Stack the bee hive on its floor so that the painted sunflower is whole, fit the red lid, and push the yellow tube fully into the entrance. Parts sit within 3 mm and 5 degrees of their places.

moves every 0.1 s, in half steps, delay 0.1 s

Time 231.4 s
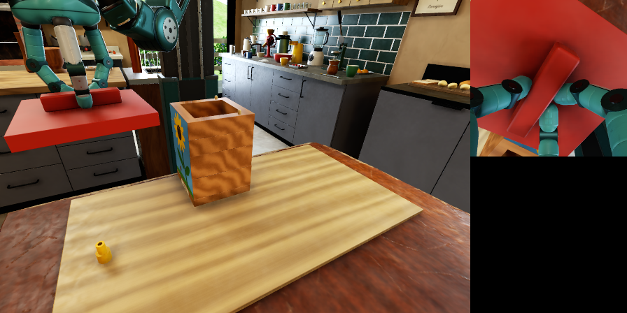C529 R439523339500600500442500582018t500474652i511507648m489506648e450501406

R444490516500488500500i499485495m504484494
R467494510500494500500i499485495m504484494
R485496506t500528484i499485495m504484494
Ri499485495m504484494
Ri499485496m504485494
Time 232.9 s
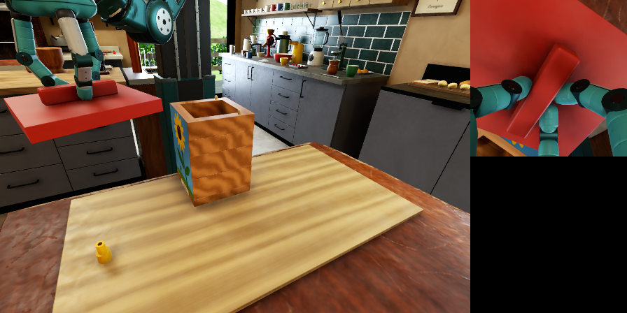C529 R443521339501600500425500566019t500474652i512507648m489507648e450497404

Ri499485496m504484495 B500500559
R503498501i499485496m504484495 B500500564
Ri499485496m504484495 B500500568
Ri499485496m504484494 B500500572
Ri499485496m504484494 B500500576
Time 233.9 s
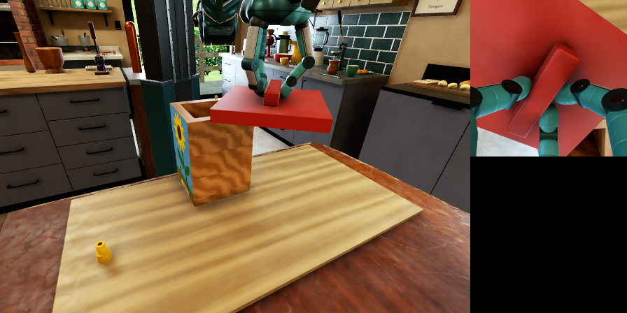C529 R518521349500600500402500518019t500474652i512507648m489507649e490497407

Ri499485496m504484494 B500500582
Ri499485496m504484494 B500500580
Ri499485496m504484494 B500500578
Ri499485496m504484494 B500500575
Ri499485496m504484494 B500500571
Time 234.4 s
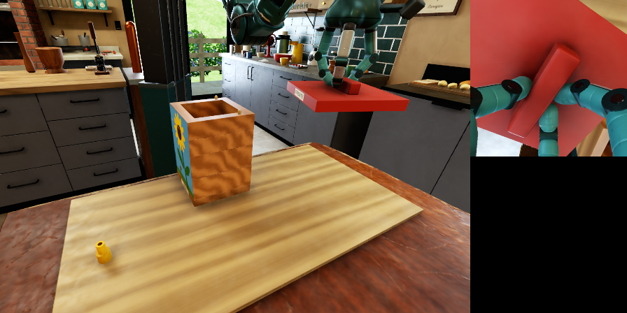C529 R554521371500600500401500487019t500474652i512507648m489507649e510497418

Ri499485496m504484494 B500500567
Ri499485496m504484494 B500500562
Ri499485496m504484494 B500500556
Ri499485496m504484494 B500500550
Ri499485496m504484494 B500500544
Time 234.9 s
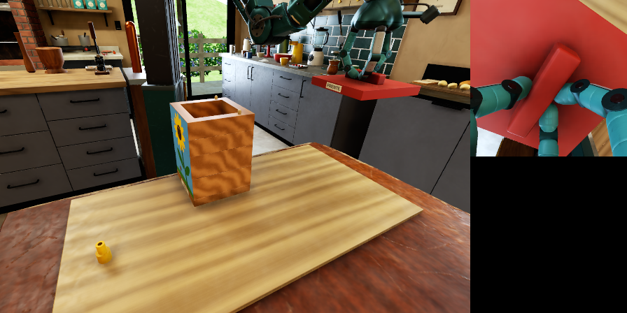C529 R577521396500600500407500464019t500474652i512507648m489507649e523497431

Ri499485496m504484494 B500500537
R497498499i499485496m504484494 B500500531
Ri499485496m504484494 B500500523
R499496498i499485496m504484494 B500500515
R498496496i499485496m504484494 B500500507
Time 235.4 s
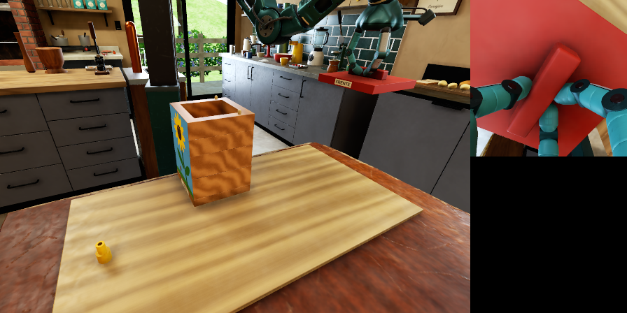C529 R586521410500600500412500453019t500474652i512507648m489507649e528497439

Ri499485496m504484494 B498500502
Rt500528485i499485496m504484494 B491500500
Ri499485496m504484494 B481500499
R494496501i499485496m504484494 B470500499
Ri499485496m504484494 B462500499
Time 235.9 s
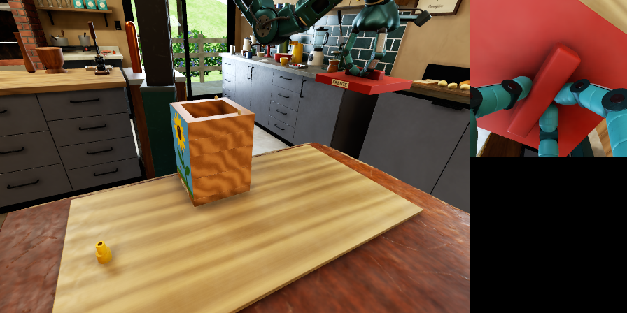C529 R582522409499600500412500452019t500474652i512507648m489507649e525497439

Ri499485496m504484494 B454500499
Ri499485496m504484494 B448500499
Ri499485496m504484494 B442500499
Ri499485496m504484494 B438500499
Ri499485496m504484494 B434500499
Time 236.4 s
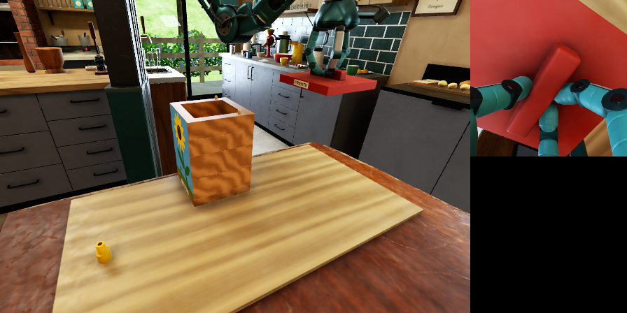C529 R554522402500600500412500452019t500474652i512507648m489507649e500497433

Ri499485496m504484494 B432500499
Ri499485496m504484494 B432500499
Ri499485496m504484494 B433500500
Ri499485496m504484494 B436500500
Ri499485496m504484494 B439500499
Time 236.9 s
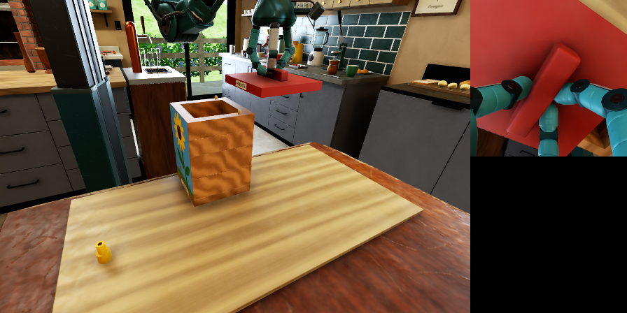C529 R517521394500600501412500453019t500474652i512507648m489507649e463497425

Ri499485496m504484494 B444500499
Ri499485496m504484494 B451500499
Ri499485496m504484494 B458500500
Ri499485496m504484494 B466500500
Ri499485496m504484494 B475500500
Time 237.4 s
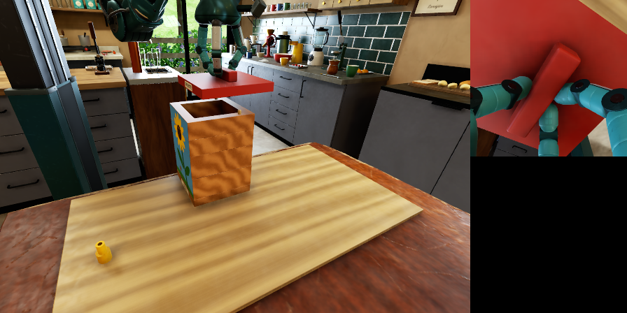C529 R490521387500600501412501453019t500474652i512507648m489507649e435497418

Ri499485496m504484494 B485500500
Ri499485496m504484494
Ri499485496m504484494
Ri499485496m504484494
Ri499485496m504484494
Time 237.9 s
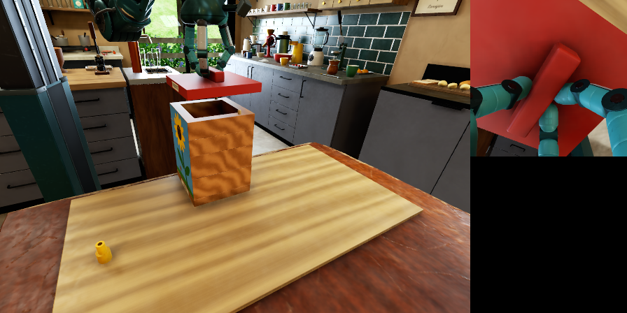C529 R485521386500600500412500453019t500474652i512507648m489507649e428497416

Ri499485496m504484494
Ri499485496m504484494
Ri499485496m504484494
Ri499485496m504484494
Ri499485496m504484494
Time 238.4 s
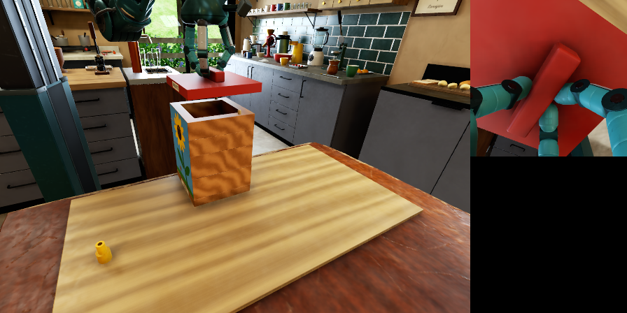C529 R485521386500600500412500453019t500474652i512507648m489507649e428497416

Ri499485496m504484494
R498500501i499485496m504484494
R494514501i499485496m504484494
R492528501498502501500i499485496m504484494
R493536503i499485496m504484494
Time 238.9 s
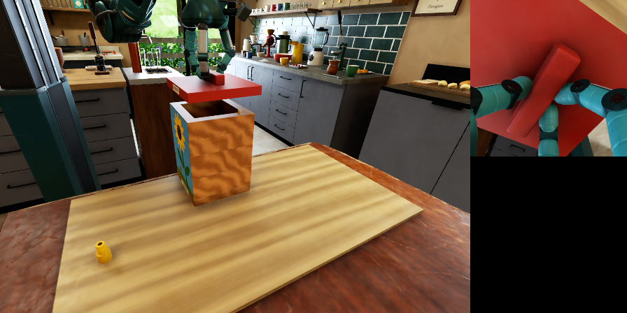C529 R484524386500600500412500453019t500474652i512507648m489507649e427498417

R497534503498502501500i499485496m504484494
R496526502i499485496m504484494
R498514501i499485496m504484494
R498508501i499485496m504484494
R498506501i499485496m504484494
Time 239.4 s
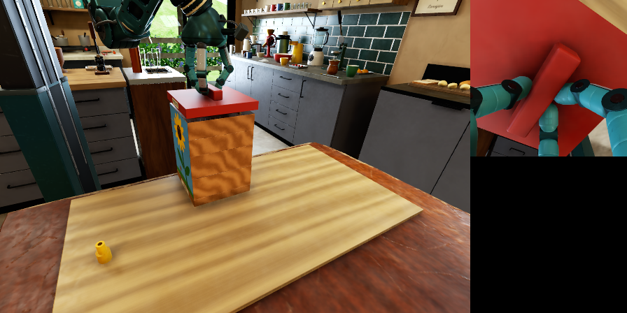C529 R484531386499600499411499454019t500474652i512507648m489507649e425502419

R500506500i499485496m504484494
R500506500i499485496m504484494
R500506500i499485496m504484494
R500506500t500522490i496493498m506492496
Rt500508497i500496499m501496499
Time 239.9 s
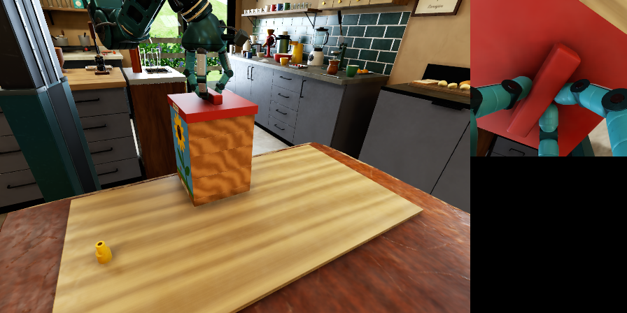C529 R484534386499600499411499454019t500474652i512507648m489507649e424502420

Rt500499500i501500500m499500500
Rt500499500i501501500m499501500
Rt500499500i502501500m498501500
Rt500499499i503502500m497501500
Rt500495499i508505501m492505501
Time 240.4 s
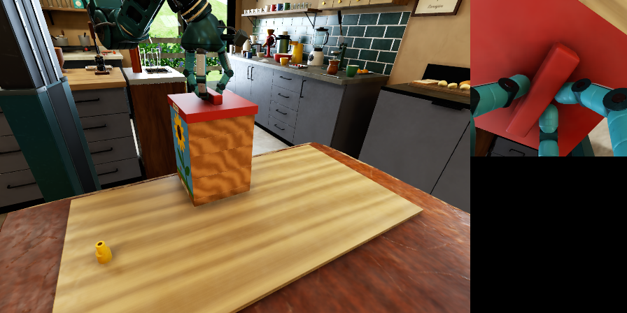C529 R484534386499600499411499454023t500471652i513508648m487507649e424502420

Rt500490500i516509503m483510503
Ri516509504m482510503
Rt500495501i511506503m489506502
Rt500497501
R500498500
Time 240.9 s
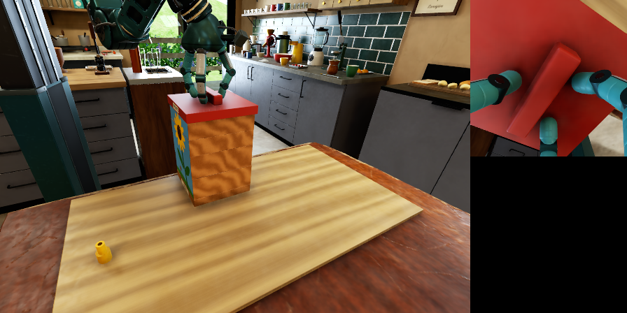C529 R484534386499600499411499454055t500462652i530517652m470517652e424502420

R500496500
Rt500501500
Rt500503500m500500501
Rt500504500
hold
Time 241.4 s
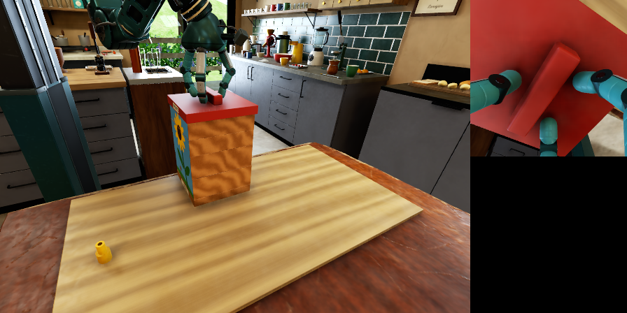C529 R484533386499600499411499454055t500463653i530517652m470518652e424502420

R500498500t500501500
R500488500
R499474498
R493452494492498497500
R482440484484496494500t500503500i498499500m503498500
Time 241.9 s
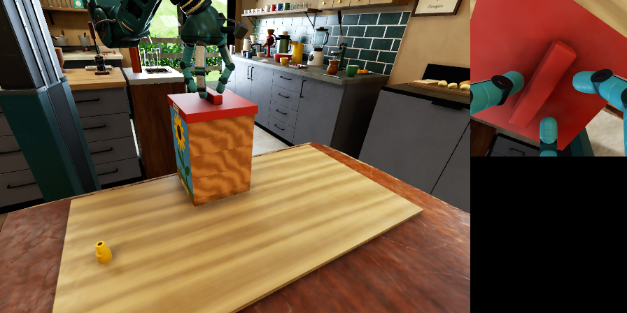C529 R483529386500600498411499454054t500465653i530517652m470517653e425501419

R458458455467492490500t500505500i496498500m505497500
R433490429453490488500t500505500
R422520418444488488500t500505500i496498500m505497500
R425538419441488489500t500505500i496498500
R428548422441486489500i496498500
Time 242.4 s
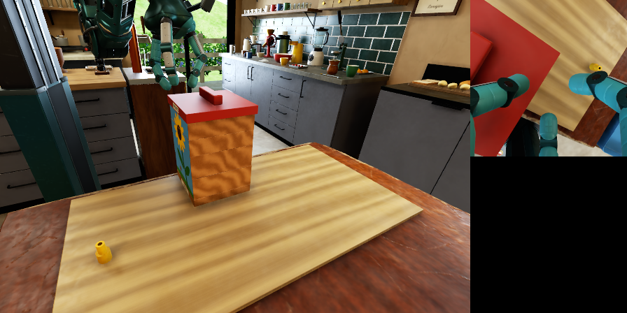C529 R469525369512591461415489448042t500471653i526515652m475514653e415508422

R432554425441486491500t500506498i493496498m508495497
R436564430443486495500t500501500i499499500m501500500
R439572435446486496500t500499500
R443576440449488494500
R447580445451490493500
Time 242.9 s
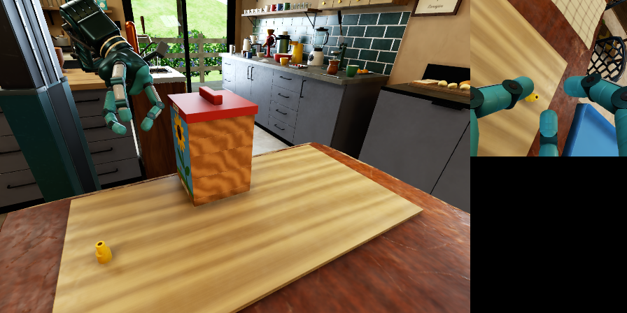C529 R451541348526558423420468449035t500474652i522513652m478513652e394520438

R451578449456492495500
R454574455461496495500
R461562462468498497500
R471548469476500500500
R481530478483500501500
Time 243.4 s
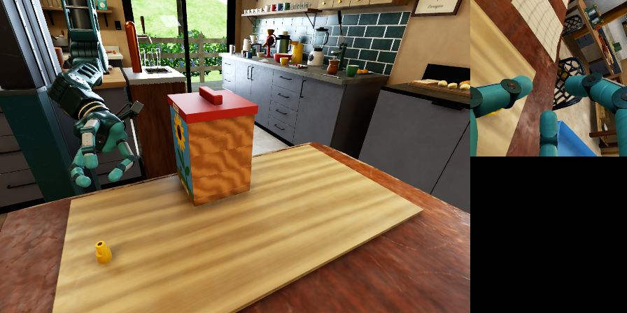C529 R439559335532526409421454459036t500473652i523513652m478513653e388522443

R488518488490502502500
hold
hold
hold
hold
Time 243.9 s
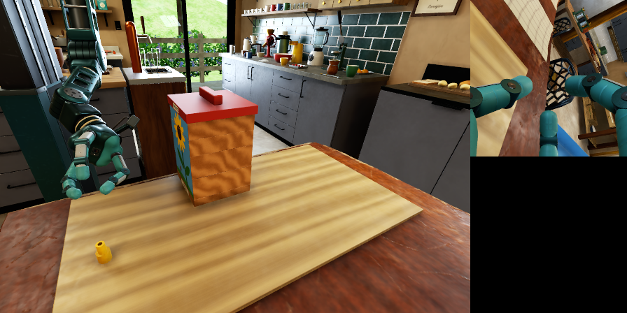C529 R437562333530521407421451463036t500473652i523513652m478513653e388521441

R500502500
R500510500e500510500
R500526500e500526500
R500542500e499538498
R500550500e500540496
R500548500e501540497
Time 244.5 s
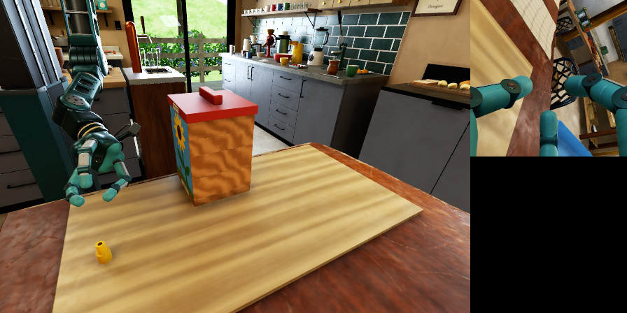C529 R437567333531521407421451463036t500473652i523513652m478513653e388526440

R500542500e500540500
R500538500e500540500
R500530500e499540503
R500514500e498530505
hold
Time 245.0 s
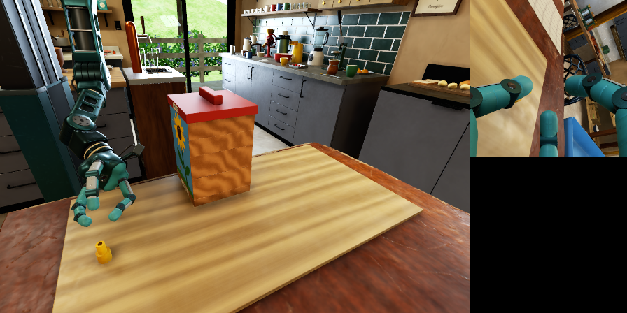C529 R437579333530521407421451463036t500473652i523513652m478513653e388537440

hold
hold
hold
R501506497
R503514492
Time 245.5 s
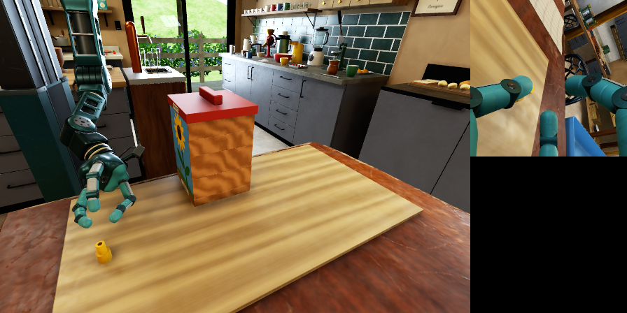C529 R437579333530521407421451463036t500473652i523513652m478513653e388539441

R505526487
R506532480
R509530470
R511526467500498500500t500502500i498499500m503498500
R510518474t500504500i493496500m505497500
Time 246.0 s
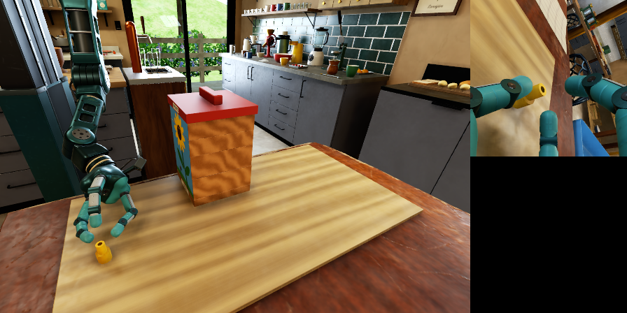C529 R439585328530521407421451463036t500473652i523513652m478513653e390536433

R505508482t500504500i496498500
R503502492t500504500i496498500m505497500
Rt500504500i496498500
Rt500504500
Rt500501500i498499500m503498499
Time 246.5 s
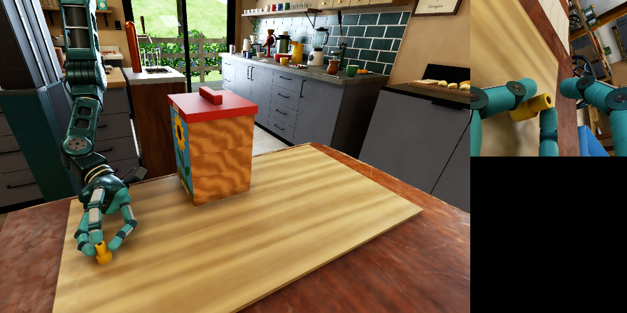C529 R440588324531521407421451463024t500479652i518510652m484510653e392534425

Rt500504498i494497497m508496496
Rt500504500i498499500m502499500
Rt500502499i497498499m503499499
Rt500505498i495497498m505497497
Rt500507496i491495495m511494494
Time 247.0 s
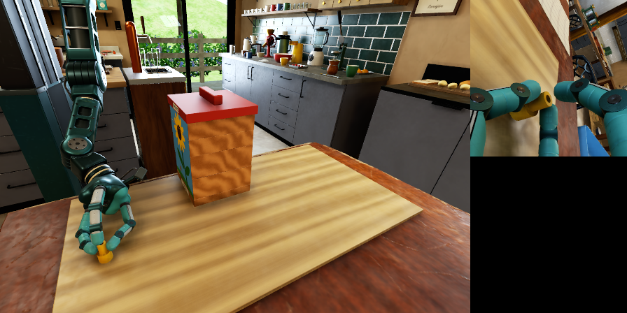C529 R440588324531521407421451462016t500482652i513508651m486508652e392534425

hold
hold
R498498501502500499500i498499499
R500496504504500500500
R502492510508498503500
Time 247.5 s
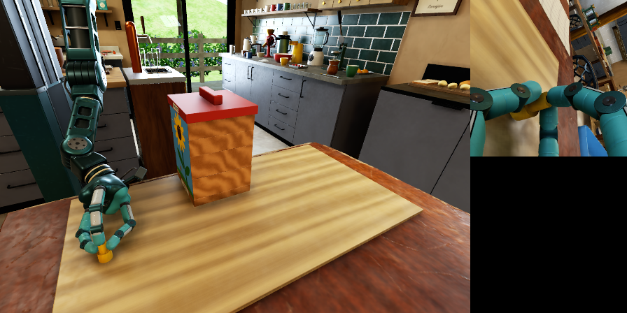C529 R440588324531521407421451462009t500483651i507504648m488507651e392534426

R500488515514498507500
R500486524523500512500
R499484533531500517500
R498488545543500523500
R498492554552500527500
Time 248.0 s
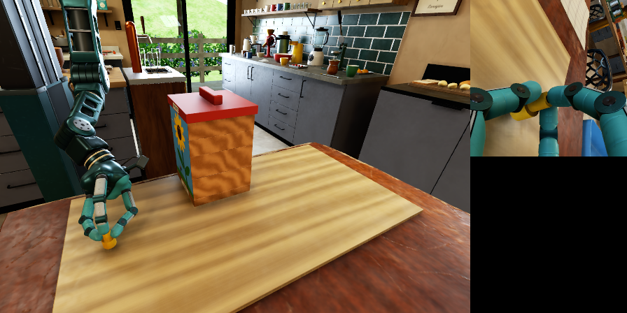C529 R440585330530540413426452453009t500483651i507504648m488507651e391536432

R497498558557498530500
R497502558561496530500
R497506558564492526500
R498510555565490524500
R499514553564488522500
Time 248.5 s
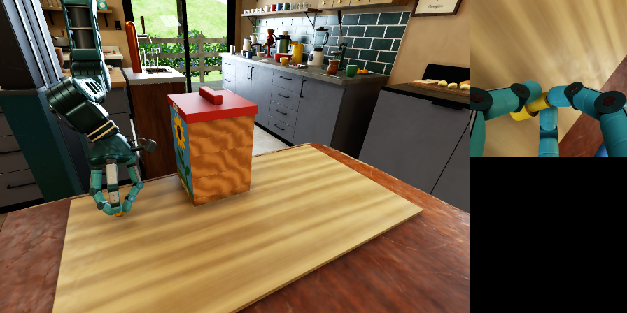C529 R439586346515584448440466428009t500483651i507504648m488507651e395533425

R501516548559488520500
R502516539548490514500
R500514530535494511500
R500510520523498507500
R501506513512498503500
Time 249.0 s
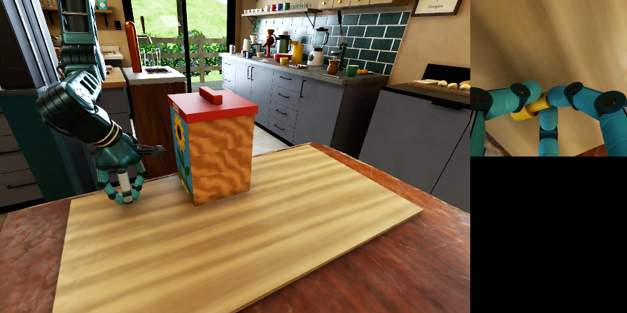C529 R438591359502600493450495413009t500483651i507504648m488507651e403522408

R499504507505498502500
R499502503503500501500t500505498m506495497
Rt500502500i499500500m502498499
Rt500499500i501500500m499500500
Rt500499500i501501500
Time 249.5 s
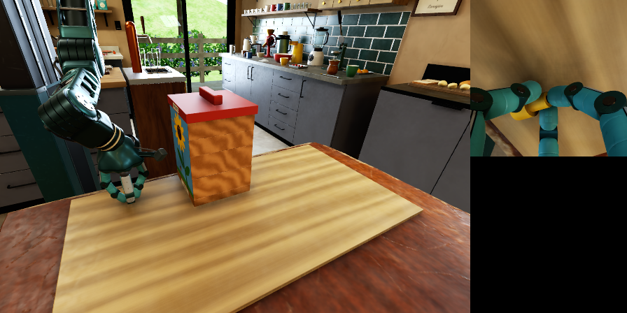C529 R438592361500600500451500413010t500483651i507504648m488507651e405519405

Rt500498499i502501500m499501499
R501500502t500498499i503502500m498501499
Rt500494500i508505501m493504500
Rt500489501i514508503m489507501
Rt500491501i514508503
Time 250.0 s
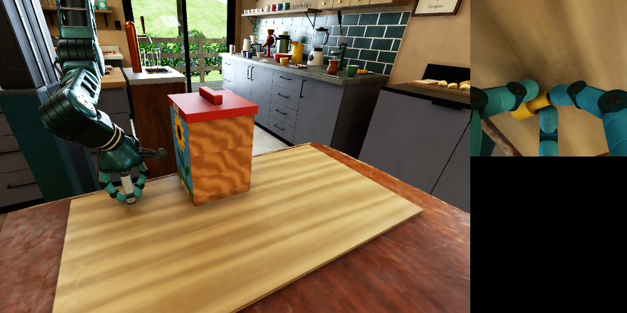C529 R438592361500600500451500413018t500479651i510506648m485509651e405519406

Ri511506503m493504501
hold
Ri503502501
hold
hold
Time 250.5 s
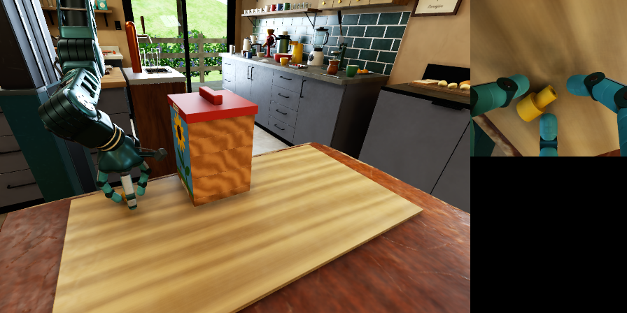C529 R438592361500600500451500413042t500470652i525514652m475515652e405519406

hold
hold
R500496500499500498500
R498490501497498497500
R496482502493498494500
R497476503490498491500
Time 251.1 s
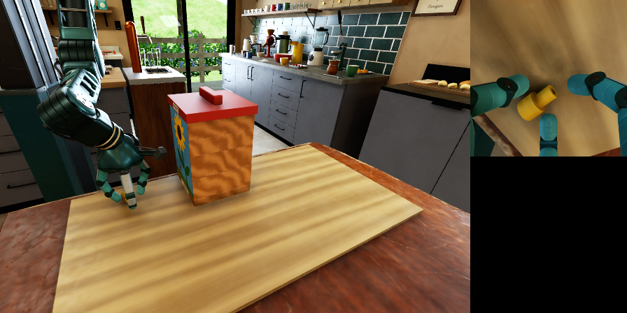C529 R438591361501600499451499413043t500470652i525515652m474515652e404520407

R492478508480496485500
R490482511470494476500
R488488516459490466500
R486492517449488459500
R484498518442488458500
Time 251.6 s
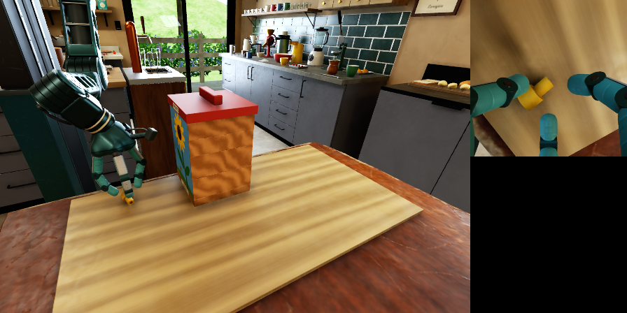C529 R436585363521595476454488412043t500470652i525515652m474515652e395532423

R484502518439490457500
R485512515443492460500
R488524512448494466500
R491530509464496479500
R496532506483498490500
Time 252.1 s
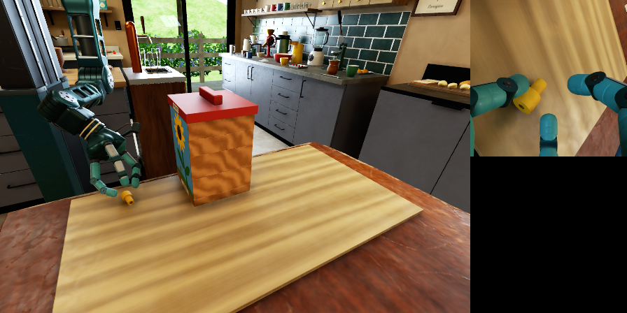C529 R433587366554557438452461422043t500470652i526515652m474515652e384541453

R501524502
R500516500497500499500
R500508500
R501504502t500502500i498499500m502499500
Rt500507500i493496500m507496500
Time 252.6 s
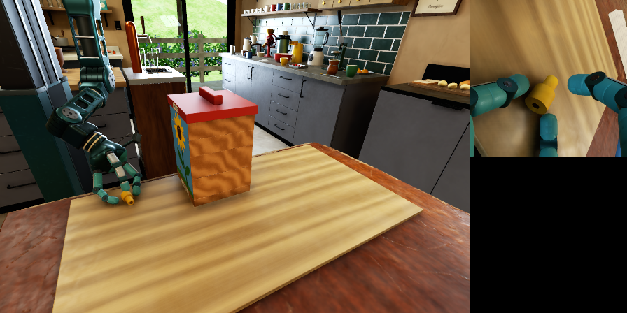C529 R433592367558548434450456425043t500470652i526515652m474515652e383541455

R500502500t500511500i491495500m510494500
Rt500502500i496498499m504498499
Rt500508497i490494495m510494495
Rt500499500i497498500m499500500
Rt500504499i496498499m504498499
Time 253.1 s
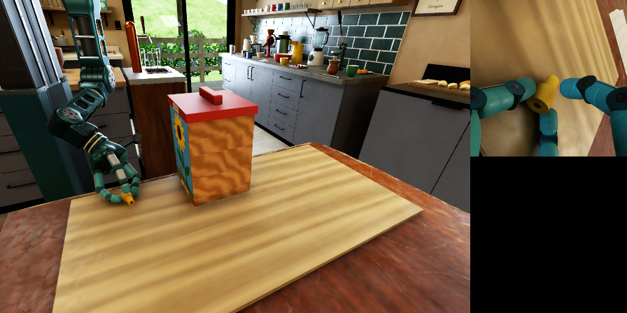C529 R433592367557548434450456425026t500477652i518510651m482510651e383541455

Rt500508497i494496497m510494496
Rt500513495i488493493m516491492
hold
Rt500512495
Ri496498498
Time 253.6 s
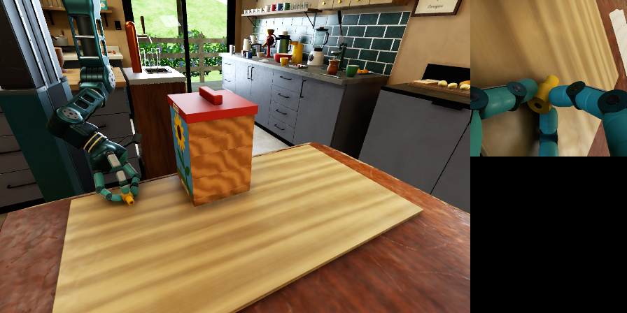C529 R433592367557548434450456425016t500479652i508505647m483510651e383541455

hold
R500498500500498500500t500508497i501500501m510494496
R501492502499494503500
R503484503501488506500
R509478505499476512500i499500500m510494495
R514476507497462519500
